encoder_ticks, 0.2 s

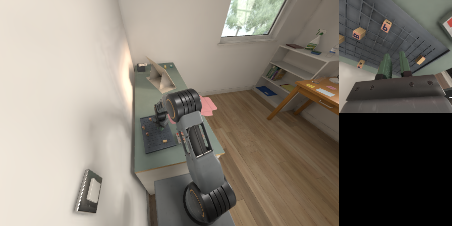R joints -12 42 98 5 40 50, 529 114 70, 0 6 -100, -67 -74 -4, 21. Torso joints 517. Base. Head -11 46. Camera 19 151 746, 68 -14 -72, -20 -98 0
1908,2521,3163,2108,2501,2620,21,517,0,0,2048,1917,2569

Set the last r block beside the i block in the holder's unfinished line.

1842,2601,3015,2079,2568,2442,21,517,0,0,2048,1916,2568
